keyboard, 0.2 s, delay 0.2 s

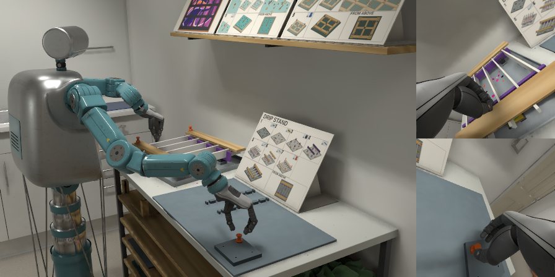R 79 621 1159, 0 100 0, 96 0 -28, 27, tips 16 26 124, 22 67 125, 4 68 125. L -241 525 1829, 0 100 0, -75 0 -67, 0, tips 14 -43 123, 21 -50 125, 5 -49 125. Base. Camera 687, -1 28 96, 100 2 0

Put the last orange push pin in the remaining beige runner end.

R> f7
